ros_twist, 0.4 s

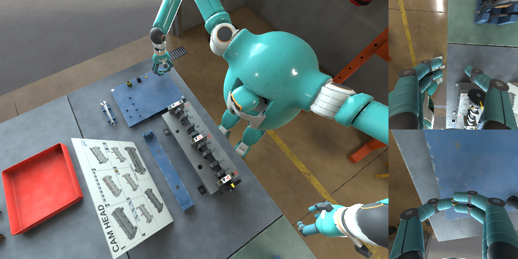R 197 -506 27, 6 -1 -100, 94 -35 6, 2, tips 0 -11 129, 12 8 131, -12 9 131. L 384 391 228, -1 1 -100, 97 -26 -1, 42, tips 0 31 145, 12 -29 146, -12 -29 147. Base. Camera 597 123 822, -29 -29 -91, -68 73 -1

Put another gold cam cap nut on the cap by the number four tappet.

right_twist: {linear: {x: 0.055, y: 0.148, z: 0.147}, angular: {x: 0.00, y: 0.01, z: 0.10}}
right_gripper: {position: 0.000}
right_thumb: {thumb_x: 0.000, thumb_y: 0.000, thumb_z: 0.000}
right_index: {index_x: 0.000, index_y: 0.000, index_z: 0.000}
right_middle: {middle_x: 0.000, middle_y: 0.000, middle_z: 0.000}
left_twist: {linear: {x: 0.000, y: 0.000, z: 0.000}, angular: {x: 0.00, y: 0.00, z: 0.00}}
left_gripper: {position: 0.042}
left_thumb: {thumb_x: 0.000, thumb_y: 0.000, thumb_z: 0.000}
left_index: {index_x: 0.000, index_y: 0.000, index_z: 0.000}
left_middle: {middle_x: 0.000, middle_y: 0.000, middle_z: 0.000}
cmd_vel: {linear: {x: 0.000, y: 0.000}, angular: {z: 0.000}}
